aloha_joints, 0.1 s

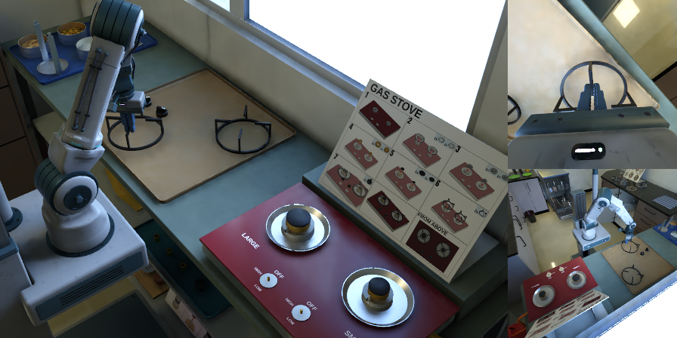R joints -1 28 51 126 -37 38 31, 352 283 81, 4 4 -100, -74 68 0, 5. Torso joints 454. Base. Camera -189 -1023 1114, 46 60 -66, 79 -61 0
[-0.012, 0.495, 0.899, 2.196, -0.649, 0.662, 0.533, 0.05, 0.454, 0.000, 0.000, 0.000]

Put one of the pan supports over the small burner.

[0.168, 0.380, 1.009, 2.222, -0.507, 0.703, 0.409, 0.00, 0.454, 0.000, 0.000, 0.000]
